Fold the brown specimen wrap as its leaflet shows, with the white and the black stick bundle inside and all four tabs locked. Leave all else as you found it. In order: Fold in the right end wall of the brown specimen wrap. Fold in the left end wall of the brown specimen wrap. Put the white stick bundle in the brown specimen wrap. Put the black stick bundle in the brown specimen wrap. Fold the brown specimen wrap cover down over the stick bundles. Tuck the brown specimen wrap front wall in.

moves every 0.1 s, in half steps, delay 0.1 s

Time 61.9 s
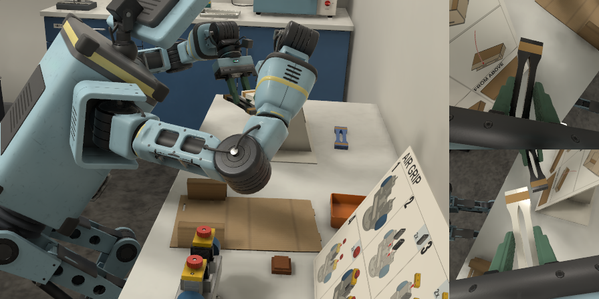C524 R523610577474579556591500542029e510619500 L514628625526579444409500458029e461617718

B450474440
B446473435
B444472432
B443472432
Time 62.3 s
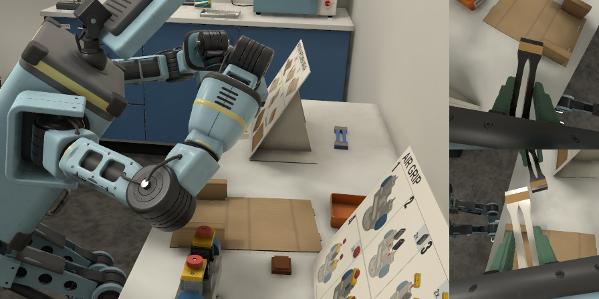C524 R499610535485578560597500525029e474619464 L499628584515579440403500475029e464617687

B445473434
R498498502 B451475441
B458478448
B466482457
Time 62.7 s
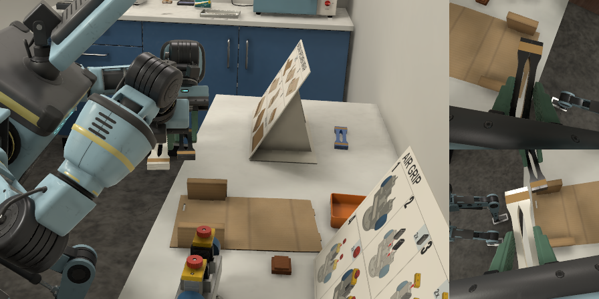C524 R466610498497578562600499505029e427619432 L476628547504579439400501494029e462617653

B475487469
B485492482
hold
hold
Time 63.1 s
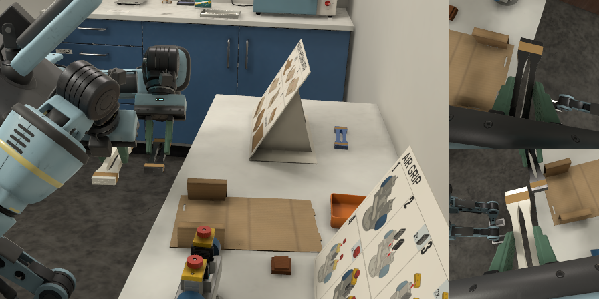C524 R450610485503578562600499497029e401619421 L464627532499579439400501503029e458617636

R524534500 L546518498 B500500500
R542564496 L584532492
R548578494 L597540489502500502500
R550578495 L602540490
